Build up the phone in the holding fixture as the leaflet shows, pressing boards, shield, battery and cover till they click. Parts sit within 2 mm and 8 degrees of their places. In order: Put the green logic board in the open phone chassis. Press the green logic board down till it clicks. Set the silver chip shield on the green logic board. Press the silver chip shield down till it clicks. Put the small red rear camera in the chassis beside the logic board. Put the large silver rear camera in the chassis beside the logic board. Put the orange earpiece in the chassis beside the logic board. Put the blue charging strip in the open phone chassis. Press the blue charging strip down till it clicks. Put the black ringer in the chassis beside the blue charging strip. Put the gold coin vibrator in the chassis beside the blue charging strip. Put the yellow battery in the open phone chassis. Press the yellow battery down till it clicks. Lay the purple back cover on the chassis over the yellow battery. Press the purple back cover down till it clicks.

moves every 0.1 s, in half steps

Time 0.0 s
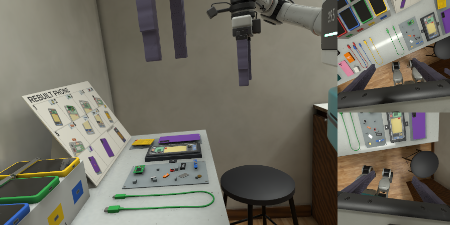C512 R552521430500600500534500594128e598466488 L500499363500600500534500594128e517445291

hold
B500500504
B500500515
B501500529
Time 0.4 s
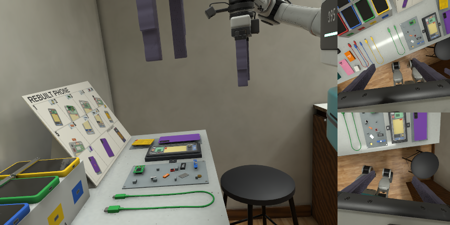C512 R550521428500600500531500595128e596466488 L500499360500600500531500595128e518445289

R499500499 L500500497 B502500543
B502500554
R499500499 B502500563
B502500569
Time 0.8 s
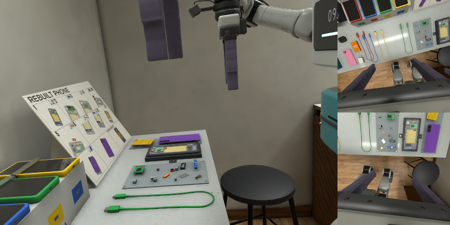C512 R537521417500600500514500599128e574466484 L500499340500600500514500599128e529445276

L499500499 B502500572
B502500571
L501500499 B503500567
B503500560
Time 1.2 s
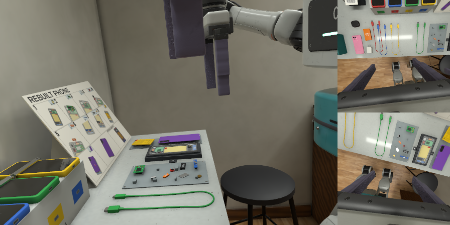C512 R527521402500600500495500600128e546466474 L504499320500600500495500600128e548445260

R500500500 B502500551
L499500501 B501501540
B500501526
L500500503 B500500512
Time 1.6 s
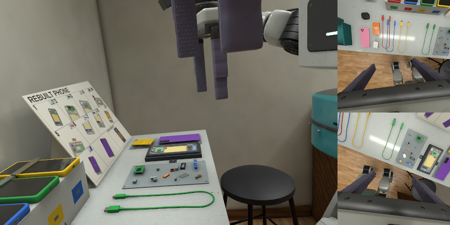C512 R521521391500600500482500598128e531466464 L509499306500600500482500598128e560445253

R500500503
hold
hold
hold
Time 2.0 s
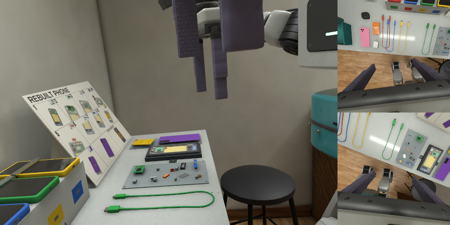C512 R521521391500600500482500598128e531466465 L509499307500600500482500598128e560445253

R487514507500504500500
R471528516500508500500
R454538528500510500500
R440546536500510500500
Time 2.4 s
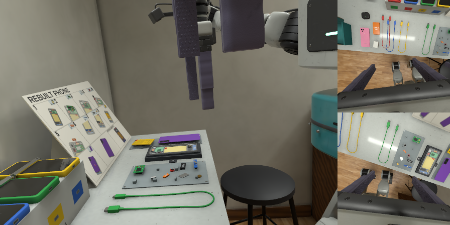C512 R513528395500600500488500599128e532470467 L509499307500600500482500598128e560445253

R427550540500510500500
R420554544501512501500
R419556545501512501500
R423558544500512503500e503522509
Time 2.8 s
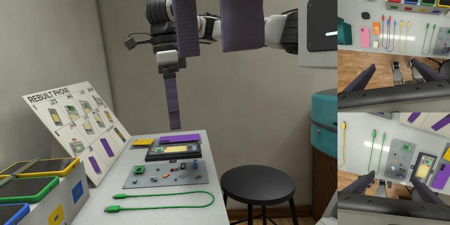C512 R498539404501600500495500600128e532478470 L509499307500600500482500598128e560445253

R429562541500512503500e499516501
R437562536500510503500
R454552525501508501500
R473540515501506501500
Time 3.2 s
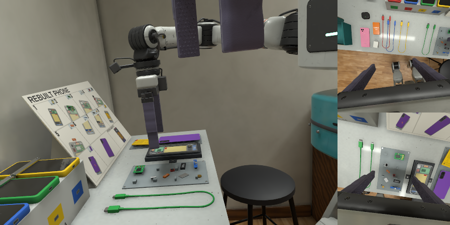C512 R484553412501600500504500600128e531482470 L509499307500600500482500598128e560445253

R489522505500504503500
R497506500
hold
R500498500500500500500
R499500501500504500460
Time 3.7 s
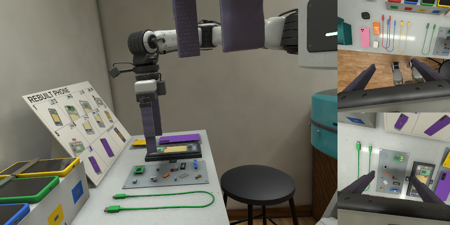C512 R483554412500600500505500600128e531483470 L509499307500600500482500598128e560445253

R493506501500530500460
R484514504500558500460
R474522505500578500500
R466528508500590500460
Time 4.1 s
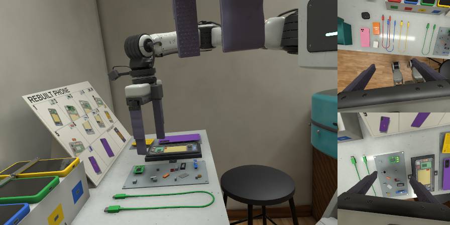C512 R480557413500600500543500590101e530484469 L509499307500600500482500598128e560445253

R460532511500596500460e486502486
R459534512499598501460
R463532511499598501460
R470532509500594500460
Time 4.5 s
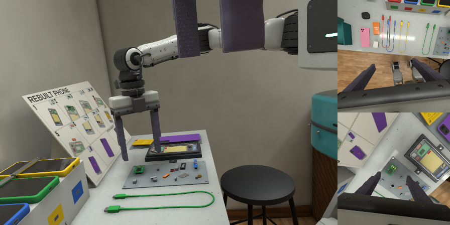C512 R471565415500600500593500537088e526486465 L509499307500600500482500598128e560446253

R480526505501578501500
R490518504501556501500
R496508501500528500471
R497502500500508500500
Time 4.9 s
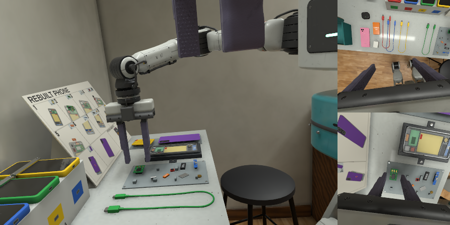C512 R468569416501600500600499495048e525487464 L509499307500600500482500598128e560446253

R500500500
hold
hold
hold
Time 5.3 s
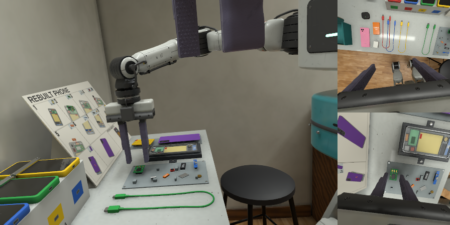C512 R468569416500600500600500494040e525487464 L509499307500600500482500598128e560446253

R500514500
R500528500
R500528500
R499518499
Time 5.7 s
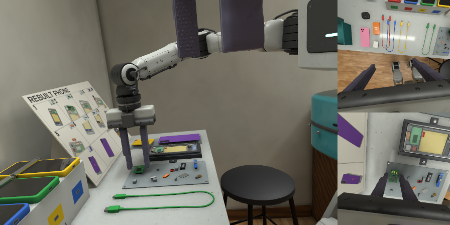C512 R468573416500600500600500495040e524489463 L509499307500600500482500598128e560446253

R501510499
R500506500
hold
hold
